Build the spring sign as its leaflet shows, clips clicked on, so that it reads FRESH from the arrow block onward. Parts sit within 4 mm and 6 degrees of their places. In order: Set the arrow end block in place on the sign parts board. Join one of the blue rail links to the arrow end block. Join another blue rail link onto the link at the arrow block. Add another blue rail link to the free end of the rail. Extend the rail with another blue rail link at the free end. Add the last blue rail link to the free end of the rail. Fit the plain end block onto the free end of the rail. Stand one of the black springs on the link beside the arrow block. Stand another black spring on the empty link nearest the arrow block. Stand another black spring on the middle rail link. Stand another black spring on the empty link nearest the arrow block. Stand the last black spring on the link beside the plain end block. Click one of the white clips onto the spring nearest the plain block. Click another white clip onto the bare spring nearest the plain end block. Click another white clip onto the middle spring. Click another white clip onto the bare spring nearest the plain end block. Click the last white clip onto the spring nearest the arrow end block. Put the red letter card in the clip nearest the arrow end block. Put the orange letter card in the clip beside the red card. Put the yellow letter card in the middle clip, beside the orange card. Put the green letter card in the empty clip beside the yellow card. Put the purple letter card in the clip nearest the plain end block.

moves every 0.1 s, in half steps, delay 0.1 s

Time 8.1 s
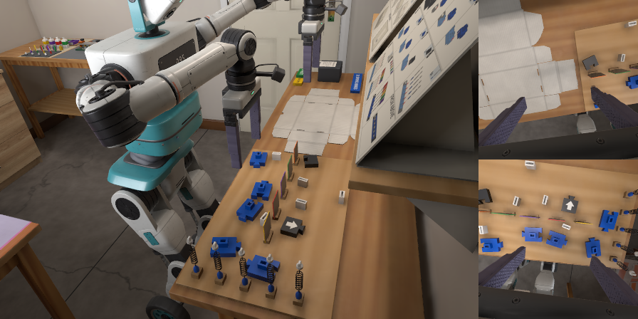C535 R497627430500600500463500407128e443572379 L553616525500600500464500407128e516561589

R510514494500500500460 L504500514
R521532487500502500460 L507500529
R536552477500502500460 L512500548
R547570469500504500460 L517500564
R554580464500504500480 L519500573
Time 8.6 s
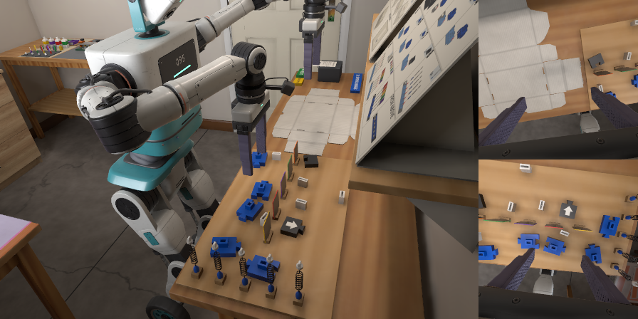C535 R504638425499600500462500408088e445577379 L556615535500600500464500407128e514563596

R557584463498504499500 L518500570
R557586463499504497500 L514500553
R555586462499504497500 L510500535
R551586467 L505500516
R542584473499502497500e525528516
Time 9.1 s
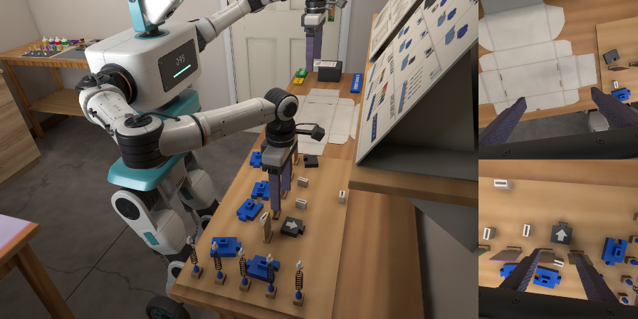C535 R519662415499600500459500409072e452589382 L559616548500600500463500407128e510566602

R526566482499504497500e515524511 Le498492499
R514544492e506522506
R504522497
R500508500
hold
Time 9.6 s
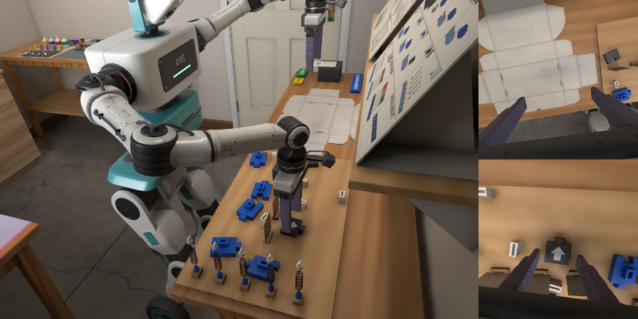C535 R523673413500600500457500410072e454593384 L559616548500600500464500407128e510565602

R500500500
R500502500
R502512501
R502524501
R500530500
R500530500
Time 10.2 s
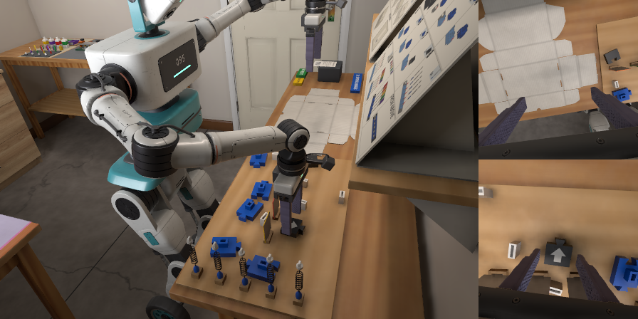C535 R523676413500600500457500410072e455595385 L559616548500600500464500407128e510565602

R500522500
R500512500
R500504500500500500500
hold
hold
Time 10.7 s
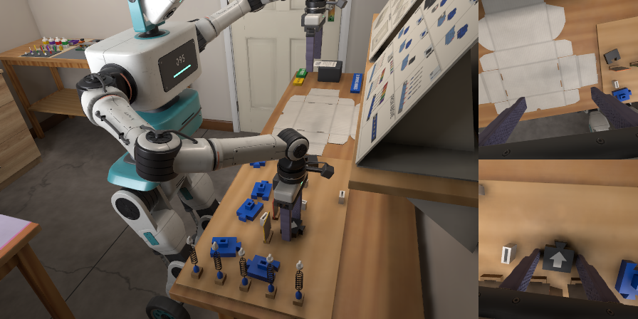C535 R523681413500600500457500410072e455597385 L559616548500600500464500407128e510565602

R500500500500500500460
R500500500500500500460
R500500500500500500460
hold
R500500500500500500460
R500500500500500500490
R500500500500500500490
R500500500500500500490
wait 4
R500484500500502500500
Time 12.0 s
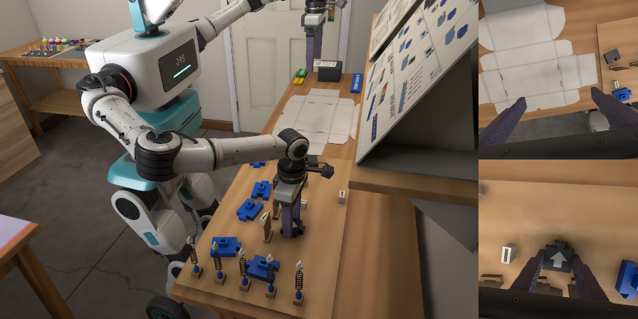C535 R523681413500600500457500410054e455597385 L559616548500600500464500407128e510565602

R500466500500508500500
R501446503500518500500
R498432508500526500500
R497424514500532500500
R494426524500534500500
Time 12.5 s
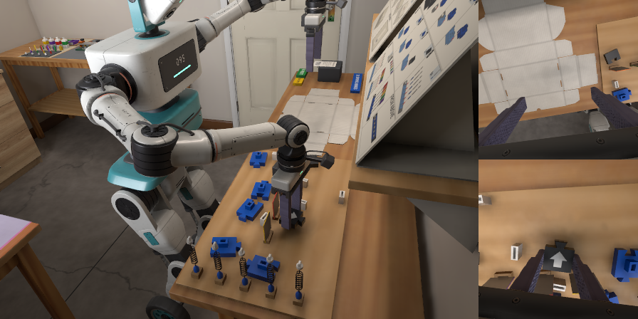C535 R523668414500600500443500418054e454590384 L559616548500600500464500407128e510565602

R489434535500534500500
R486442549502534501500
R482460561502536501500
R480478569500536500500e514482512
R480492573500536500500e522486519
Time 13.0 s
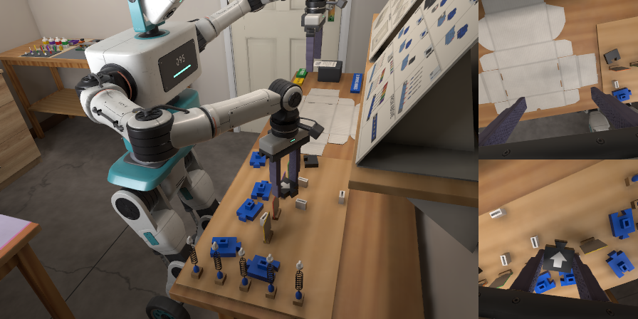C535 R519653427500600500419500441054e456584386 L559616548500600500464500407128e510565602

R479506575500536500500
R477516574500536500500
R478520572502536501500
R479524571502534501500
R479526571500534500500
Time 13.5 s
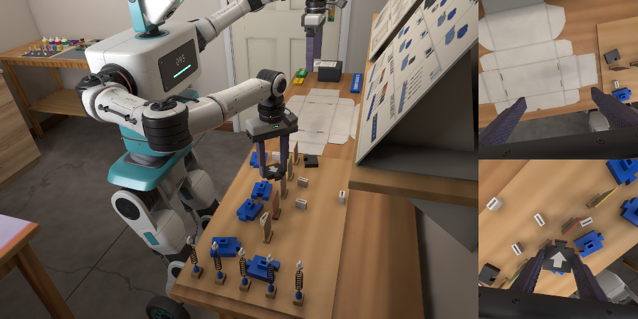C535 R513657447500600500404500472054e463585392 L559616548500600500464500407128e510565602

R479528571500536500500
R479528571502536501500
R480530569501536498500
R479532566501536498500
R481540563500536500500
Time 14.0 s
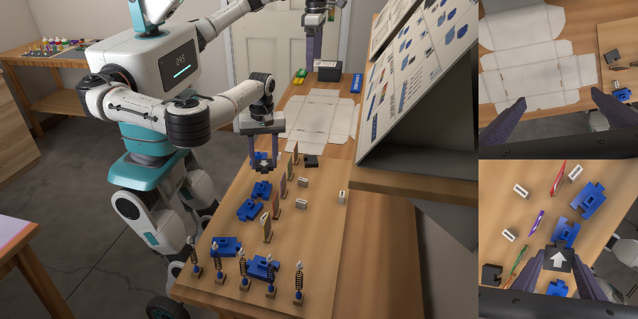C535 R506665467500600500400500506054e472589403 L559616548500600500464500407128e510565602

R484548553502534501500
R489550535500530500500
R494546519500522500500
R498536508500512500500
R501522503
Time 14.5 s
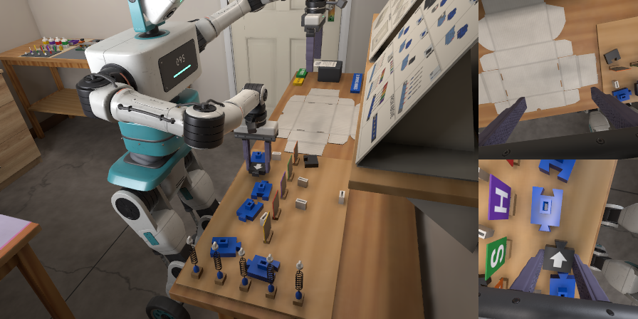C535 R503679477499600500405500532054e475597410 L559616548500600500464500407128e510565602

R500510500
hold
hold
R500502500500500500514
hold
hold
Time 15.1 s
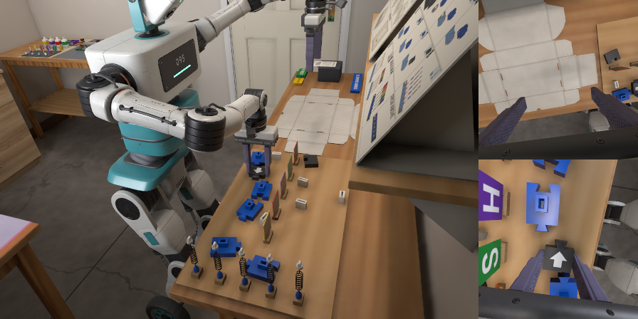C535 R503681478500600500406500533055e475598410 L559616548500600500464500407128e510565602

hold
hold
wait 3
R499490497500504500500
R499480497500510500500
R501476498501520498500
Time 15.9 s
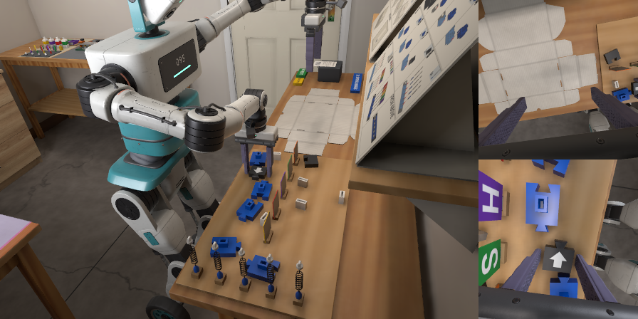C535 R503679477500600500407500536068e475597409 L559616548500600500464500407128e510565602

R500478496500528500500
R500478491500534500500
R501480487500536500500
R501482482500538500500e493482484
R502484480500538500500e491488483
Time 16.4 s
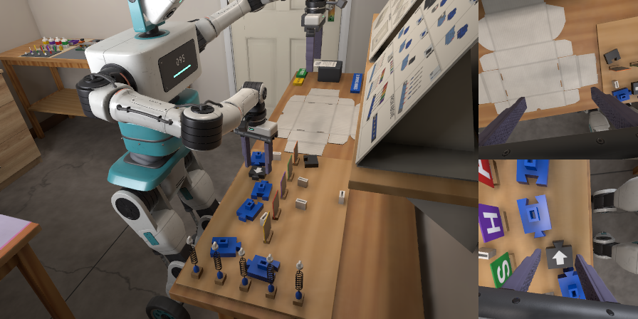C535 R503673475500600500421500561068e474594406 L559616548500600500464500407128e510566602

R502488480500536500500e488494480
R501490478500536500472
R502492476500536500500
R502492476500536500500
R500494475500536500500
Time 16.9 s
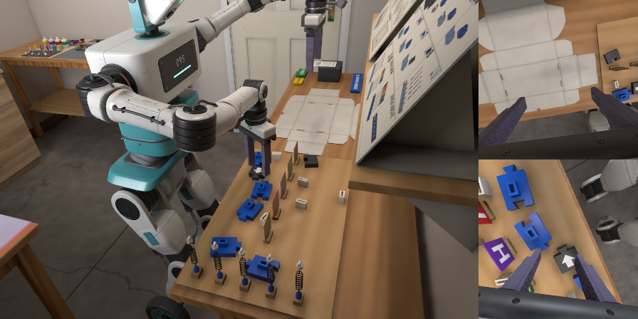C535 R504670469500600500448500585046e470593401 L559616548500600500464500407128e510566602

R501496473500538500500
R503498474500538500500
R503498474499536502500
R500498475499536502500
R500500475500536500500
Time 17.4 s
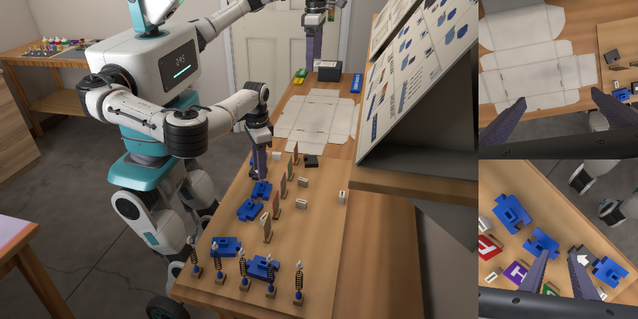C535 R504669461500600500481500598040e467592396 L559616548500600500464500407128e510566602

R502500476500536500500
R503500474500536500500
R502500476500534500500
R501500478498532499500
R501500482498524499500
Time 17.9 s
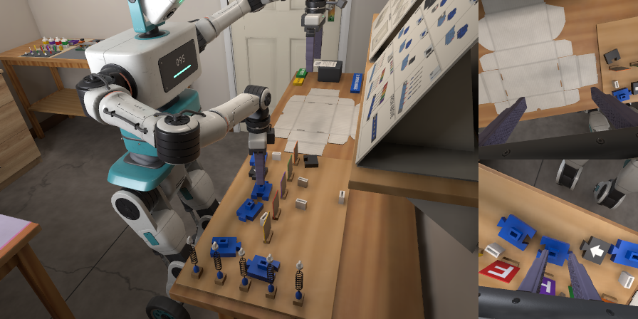C535 R505669455500600500516500599040e463593392 L559616548500600500464500407128e510566602

R501500489500516500500
R500500496500508500500
hold
R500502500500500500500
hold
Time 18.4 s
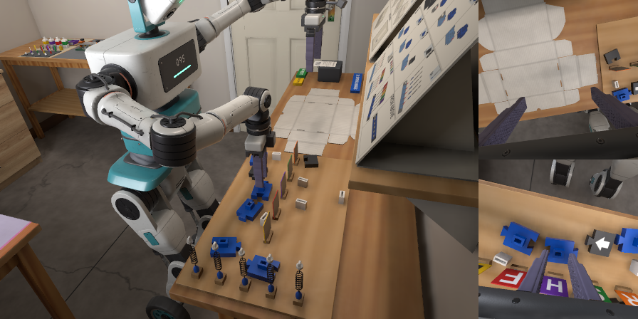C535 R505669452500600500526500596040e462593391 L559616548500600500464500407128e510566602

R500500500
hold
R500506500
R498518499
R498528499
R500530500500498500500
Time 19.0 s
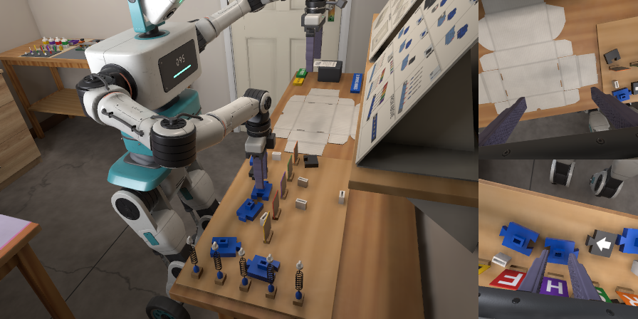C535 R505672452500600500527500596040e462595391 L559616548500600500464500407128e510566602

R500524500
R500514500
R500506500
R500502500
hold
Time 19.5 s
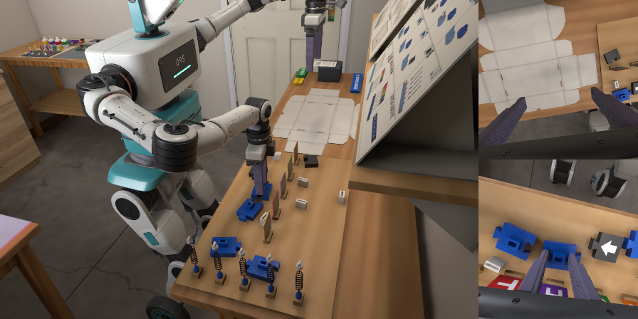C535 R505677452500600500526500597040e462597392 L559616548500600500464500407128e510566602

R500500500500500500461
hold
hold
hold
hold
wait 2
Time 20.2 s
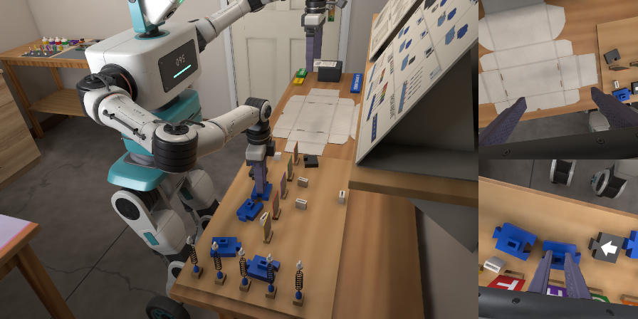C535 R505677452500600500526500597023e462597392 L559616548500600500464500407128e510566602

hold
R500490500500496500500
R500480500500492500500
R500482500500484500500
R499490502499474502500e503486502
R499494502500468500500
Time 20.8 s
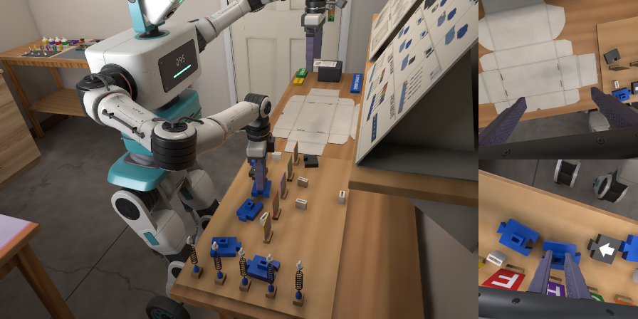C535 R505673452500600500513500599023e462594392 L559615548500600500464500407128e510565602

R502494501500464500500
R500492500500464500500
R499492502500464500500
R498492503500464500500
R498492503500462500500
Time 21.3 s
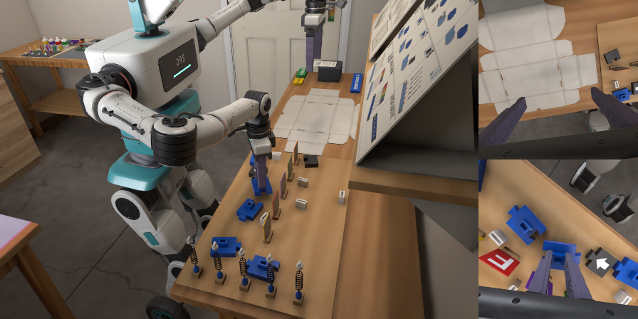C535 R505671453500600500478500598023e463593392 L559616548500600500464500407128e510565602

R499494502500462500500
R499494502500464500500
R498494503500464500500
R497494505500464500500
R497494505500464500500
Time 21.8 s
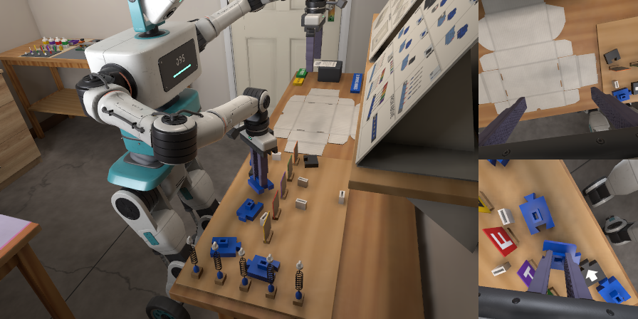C535 R504670454500600500445500584023e463592392 L559616548500600500464500407128e510565602

R497494505500464500500
R497496505500462500500
R497498505500462500500
R497498505499464502500
R496498507499464502500
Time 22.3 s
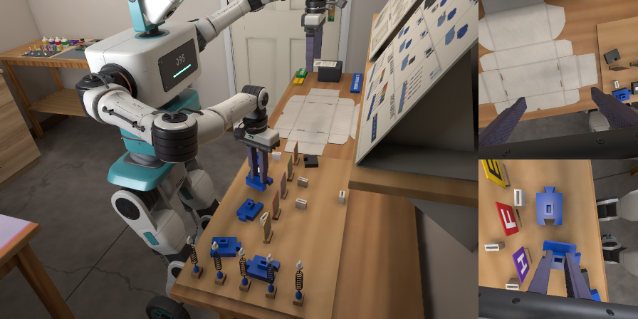C535 R503669455500600500419500559023e464591392 L559616548500600500464500407128e510565602

R496498507500464500500
R496498507500464500500
R497500505502462501500
R497500505502462501500e502490501
R496500507500464500500
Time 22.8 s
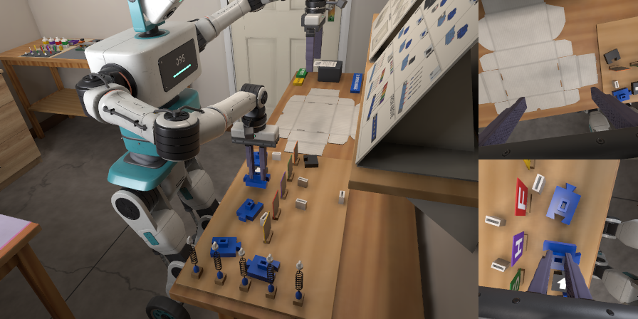C535 R502669457500600500403500526023e464590393 L559616548500600500464500407128e510566602

R498500508500464500500
R499502506500464500500
R497502505500464500500
R496500507500462500500
R496500507500462500500
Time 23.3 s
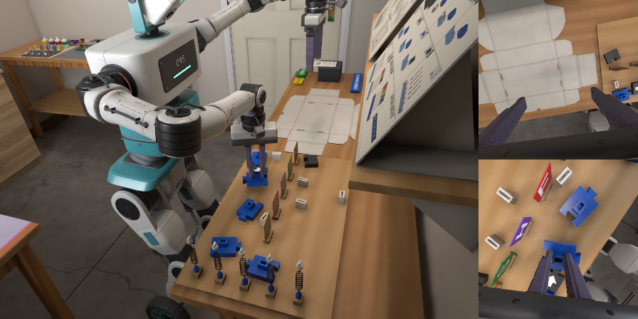C535 R501669459500600500400500490023e465590394 L559616548500600500464500407128e510566602

R496502507500464500500
R496504507500464500500
R496502507500464500500
R497502505500464500500
R497502505500464500500
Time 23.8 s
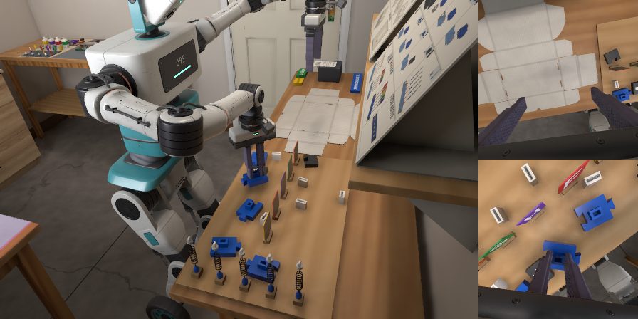C535 R501670461500600500410500456023e466590395 L559616548500600500464500407128e510566602

R496502507500462500500
R496502507500462500500
R497502505500464500500
R497502505500464500500
R497502505500464500500
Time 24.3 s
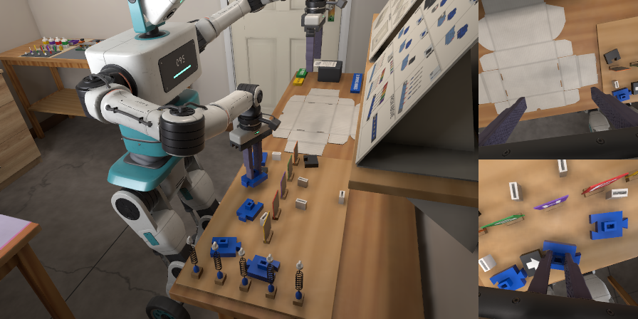C535 R500670462500600500432500427023e467590396 L559616548500600500464500407128e510566602

R497502505500464500500
R497502505500464500500
R499502506500468500500
R499502506500474500500
R498502503500478500500
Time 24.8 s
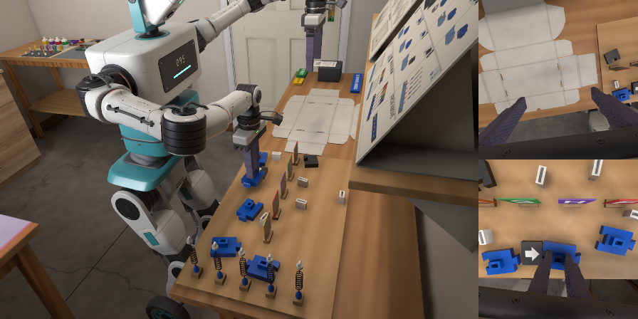C535 R499671464500600500458500409023e467590397 L559616548500600500464500407128e510566602

R499502502500480500500
R499500502500488500500
hold
hold
hold
R500502500498500499500
